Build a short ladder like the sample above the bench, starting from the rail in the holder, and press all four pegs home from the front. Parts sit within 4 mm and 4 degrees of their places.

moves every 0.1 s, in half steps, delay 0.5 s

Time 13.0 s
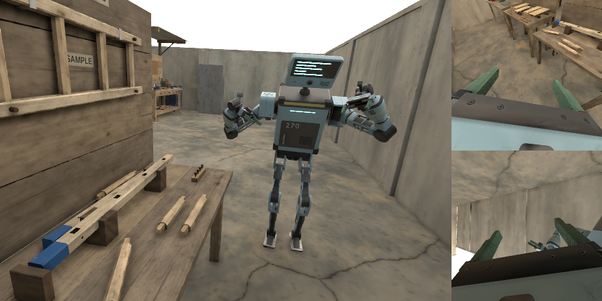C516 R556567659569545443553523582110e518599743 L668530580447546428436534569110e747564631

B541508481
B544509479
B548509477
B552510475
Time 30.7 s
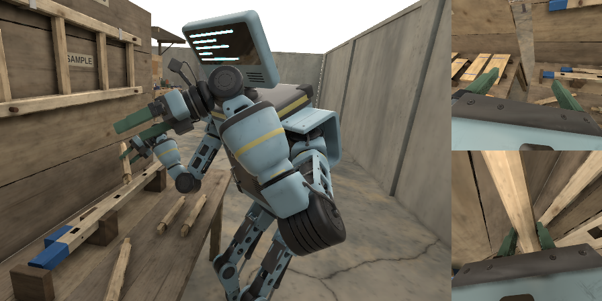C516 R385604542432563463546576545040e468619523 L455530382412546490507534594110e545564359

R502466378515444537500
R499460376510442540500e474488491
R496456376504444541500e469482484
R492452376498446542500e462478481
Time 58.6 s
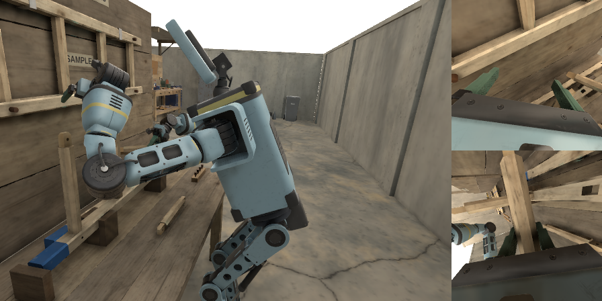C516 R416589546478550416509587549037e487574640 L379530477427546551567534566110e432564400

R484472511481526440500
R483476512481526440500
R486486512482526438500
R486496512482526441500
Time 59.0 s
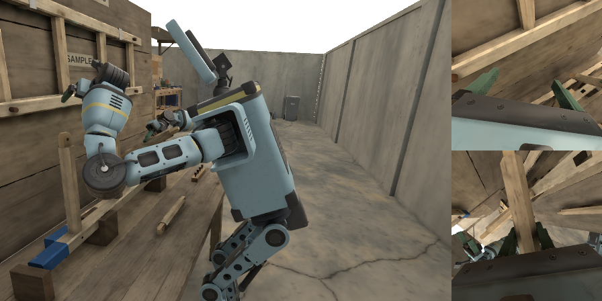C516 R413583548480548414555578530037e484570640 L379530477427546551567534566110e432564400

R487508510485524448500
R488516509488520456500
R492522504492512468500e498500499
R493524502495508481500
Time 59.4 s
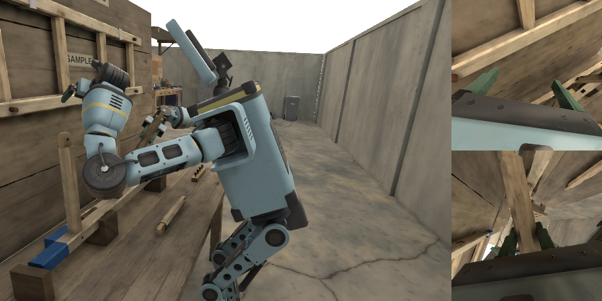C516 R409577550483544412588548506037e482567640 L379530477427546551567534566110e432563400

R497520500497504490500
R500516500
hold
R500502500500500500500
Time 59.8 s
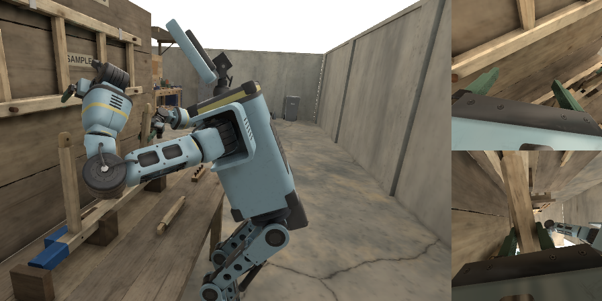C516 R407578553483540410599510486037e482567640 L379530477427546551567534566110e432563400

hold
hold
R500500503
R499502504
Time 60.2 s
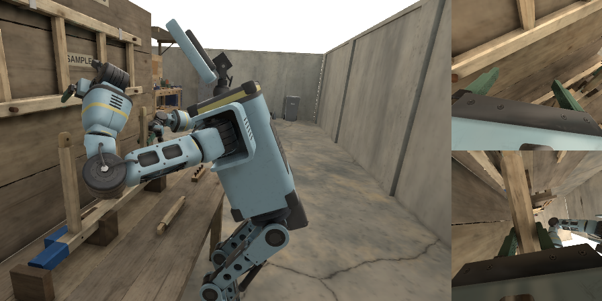C516 R406582553484539409598500482037e482568639 L379530477427546551567534566110e432563400

R499506504502502501500
R500510503
R502512501
R500510500
R500510500
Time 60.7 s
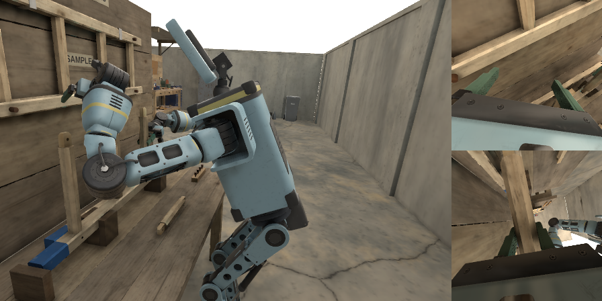C516 R406583553484539409598499482037e482568639 L379530477427546551567534566110e432563400

R500510500
R500512500
R500512500498500499500
R500512500
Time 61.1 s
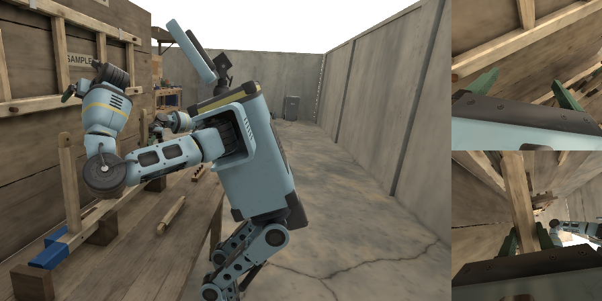C516 R406585554483540410598500481037e483569640 L379530477427546551567534566110e432563400

R500510500
R500510500500500500500
R500510500
R500510500
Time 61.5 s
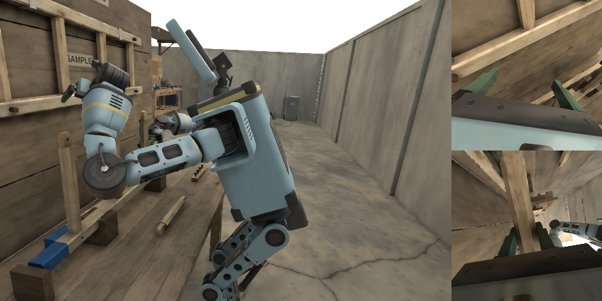C516 R406587554483539410598501481037e483570639 L379530477427546551567534566110e432563400

R500512500
R500512500
R500512500
R500510500
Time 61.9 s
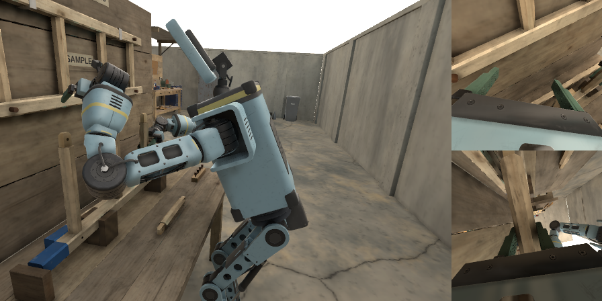C516 R406590554483539409598501481037e483571639 L379530477427546551567534566110e432563400

R500510500
R500510500
R500510500
R500506500
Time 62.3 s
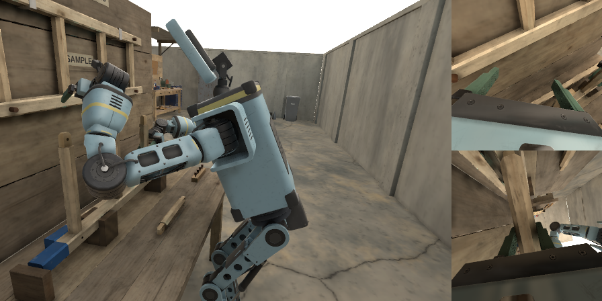C516 R406592554483539409598501481037e483572639 L379530477427546551567534566110e432563400

hold
hold
R502504501500500500530
R502502504
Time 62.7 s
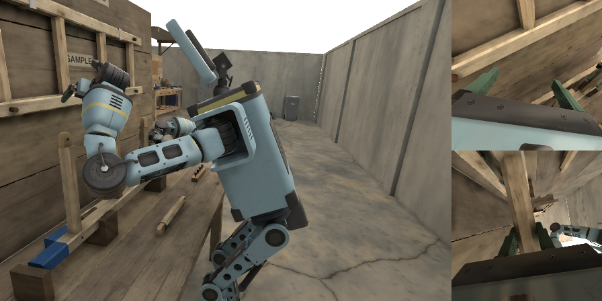C516 R406595554483539409598500481037e484573638 L379530477427546551567534566110e432563400

hold
R501498506
R501498508
R503496512
R506492522502498501500
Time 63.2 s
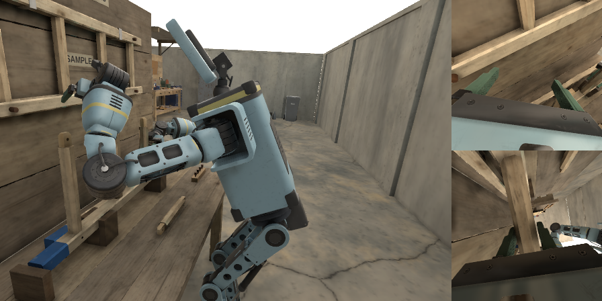C516 R406595554483539409598500481048e484574638 L379530477427546551567534566110e432563400

R510492530502496504500
R520498540507492510500
R534506544511484519500
R550516540515474529500
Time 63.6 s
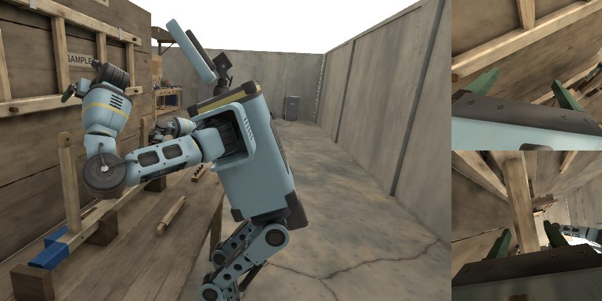C516 R406595555483539409598500481067e484574639 L379530477427546551567534566110e432563400

R557528531519466537500
R561536516521458541500
R562540502520452543500
R557540485520450543500
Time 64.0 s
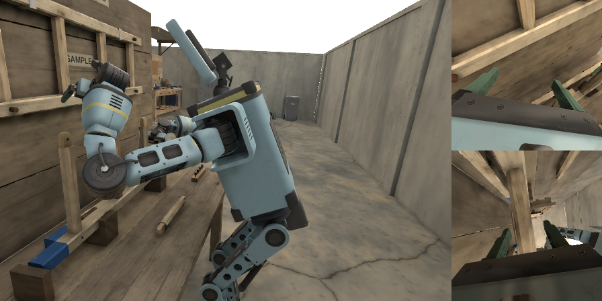C516 R409594563485541410599506486067e488572641 L379530477427546551567534566110e432563400

R549538475519450545500e496502499
R545540464516448545500
R539540459514448544500
R532538454513448543500
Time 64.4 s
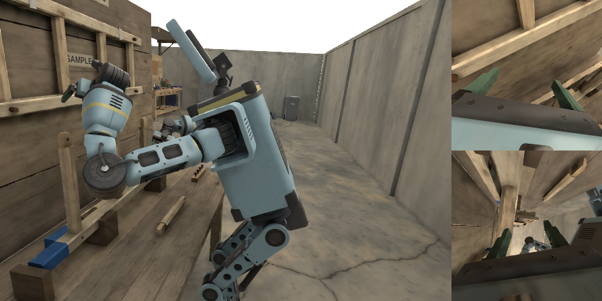C516 R422600568496551414593533516067e495571644 L379530477427546551567534566110e432563400

R528538451513448543500
R526540449510448543500
R523540450510446543500
R524538453511446541500
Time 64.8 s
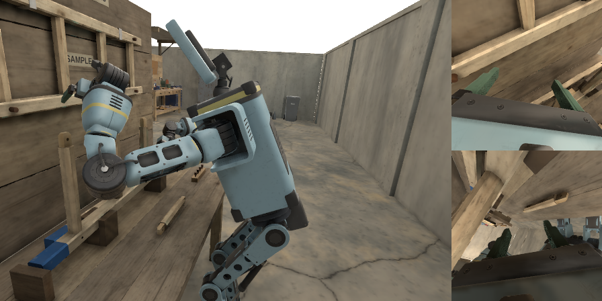C516 R432609562508563423565555552067e494572644 L379530477427546551567534566110e432564400

R524536453510446540500e466514472
R524536453508446542500e466514472
R524534453508446542500e467516470
R525536451508448542500
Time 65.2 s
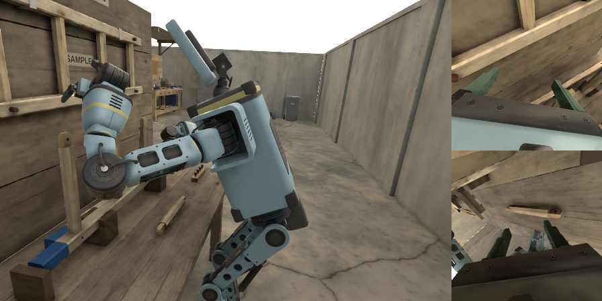C516 R438617551515573434520563575067e488577639 L379530477427546551567534566110e432564400

R522534451508446542500
R520536450508446542500
R518538451508448542500
R518540451510448540500
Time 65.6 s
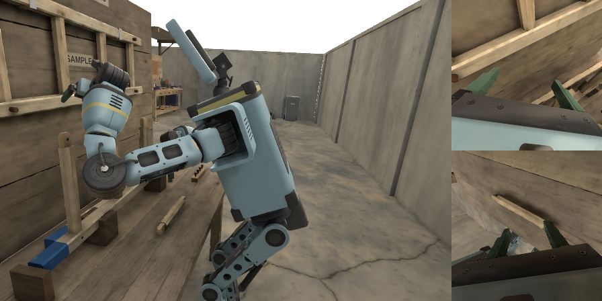C516 R443625541516583446469556577067e481581633 L379530477427546551567534566110e432563400

R515540451511448539500
R511538456509454534500
R508532466508462529500
R507522478506474522500e484502475
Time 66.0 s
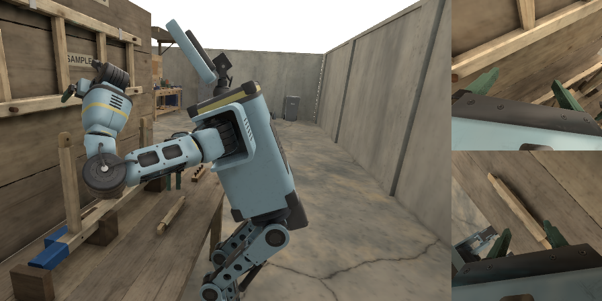C516 R447633530509590457427535558067e474586625 L379530477427546551567534566110e432564400

R504514485503484512500e488498486
R500506493501492506500
hold
hold
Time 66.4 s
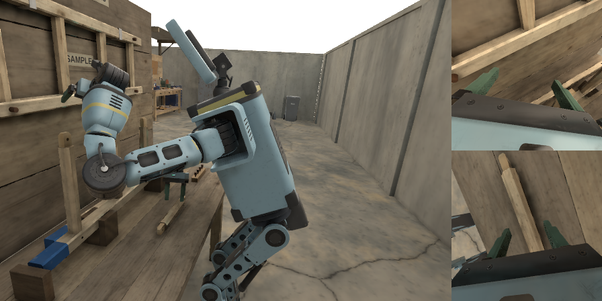C516 R450641521499594465406511532067e468590615 L379530477427546551567534566110e432564400

hold
R500506497
R499516494
R497526490502500501500
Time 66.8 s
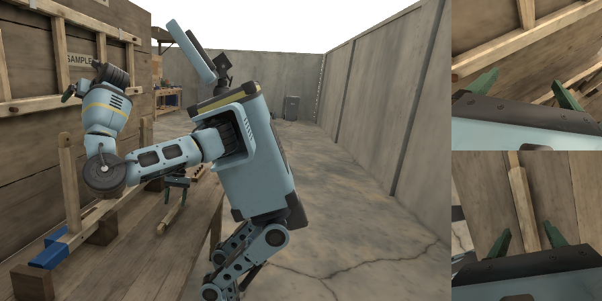C516 R451644518494594467402500518067e466591612 L379530477427546551567534566110e432564400

R495532486
R497538485
R498536486
R499528489
R499520494
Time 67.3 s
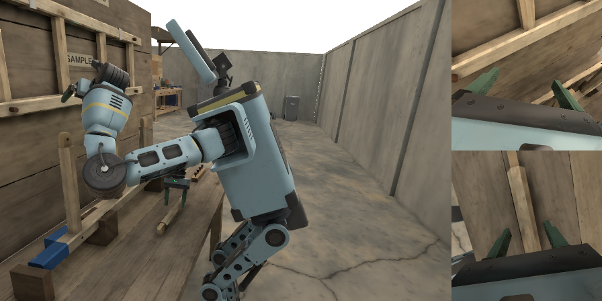C516 R450646517493594467402499518067e466592611 L379530477427546551567534566110e432564400

R500510497
hold
hold
hold
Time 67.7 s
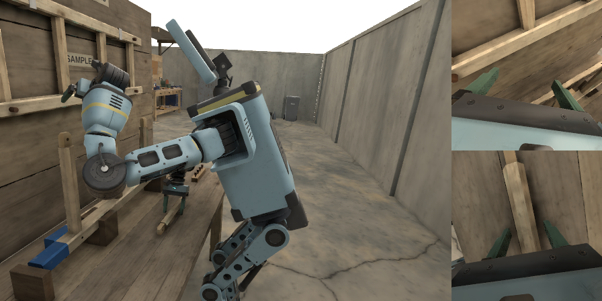C516 R450654514493595468402499518067e466595607 L379530477427546551567534566110e432564400

R500500500500500500460
R500500500500500500460
R500500500500500500460
R500500500500500500460
R500500500500500500461
hold
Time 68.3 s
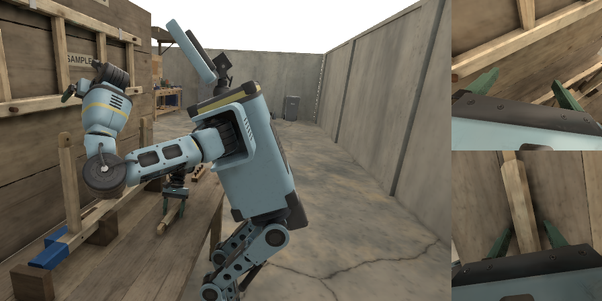C516 R450656513493595468402499518067e467597606 L379530477427546551567534566110e432563400

R500496500
R500488500
R500476500
R500462500
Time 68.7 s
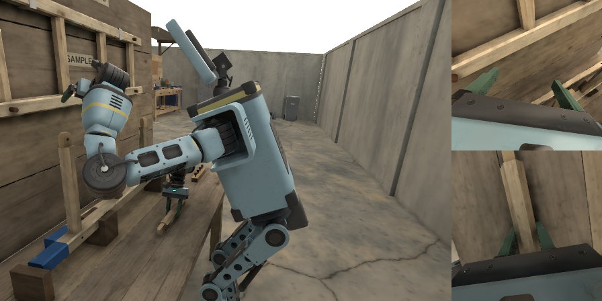C516 R450656513493595468402499518037e467597606 L379530477427546551567534566110e432564400

R499448504500502497500
R500438510500508493500
R501438521501520486500
R502442534503532477500
R502442547503544467500e503472532
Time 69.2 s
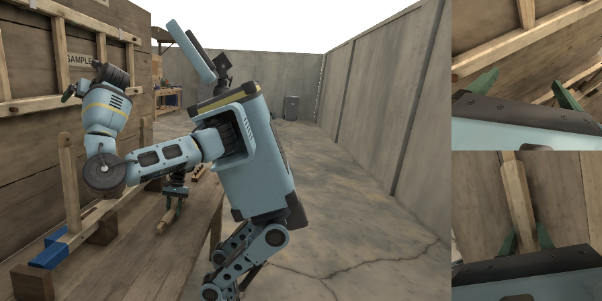C516 R450653513493595468402499518037e466596606 L379530477427546551567534566110e432564400

R501444554503552460500e508472539
R502446560503554457500e514474544
R500444563504556455500
R499442564504556452500
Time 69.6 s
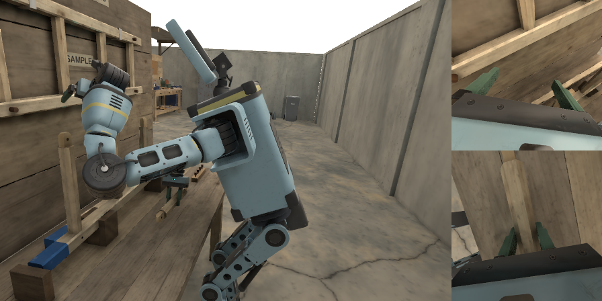C516 R450641516496595469403504525037e464592609 L379530477427546551567534566110e432563400

R497440563502556451500
R498440562499554452500
R501440561499552452500
R503440562499550449500
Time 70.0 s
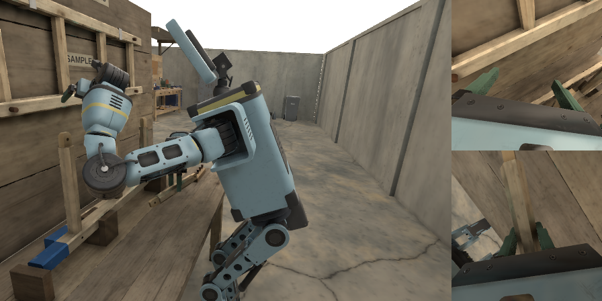C516 R450630525508595469420525554037e466586617 L379530477427546551567534566110e432564400

R503440562497550448500
R501438564496550446500
R501438564495550448500
R496436568495550448500
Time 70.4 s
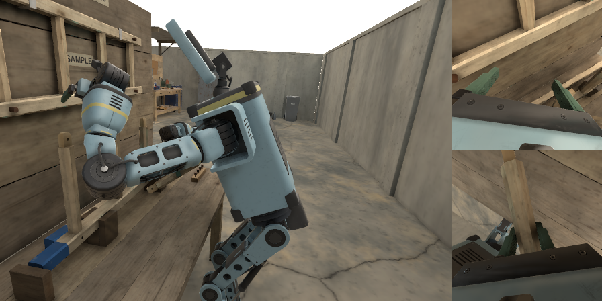C516 R450616540529588461467547582037e472580627 L379530477427546551567534566110e432564400

R487436573493550450500
R473436578492552454500e554460534
R458436581493556457500
R444440586492558461500
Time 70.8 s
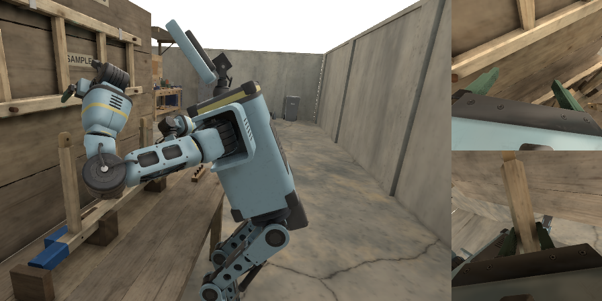C516 R451603554542573446519551584037e482575637 L379530477427546551567534566110e432564400

R431448591490560467500
R421458596492560471500
R416472600492558471500
R419486596492556474500
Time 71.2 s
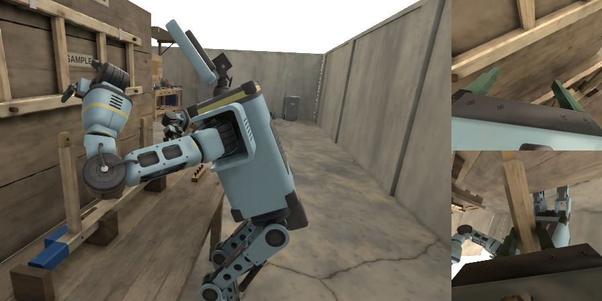C516 R448589570540554426566539564037e494567645 L379530477427546551567533566110e432564400

R425502588494550475500
R441516571496540479500
R458526548497528485500
R477528527499516492500
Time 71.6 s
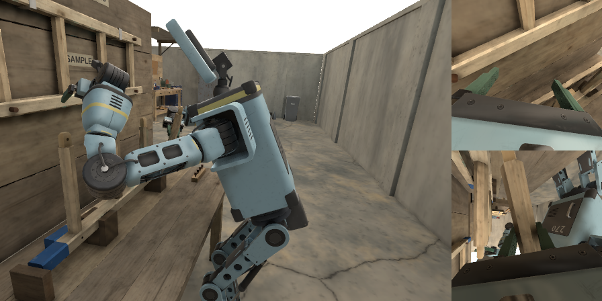C516 R434578589516541410594521526037e502561649 L379530477427546551567534566110e432563400

R490522510
R497512500500502500500
hold
hold
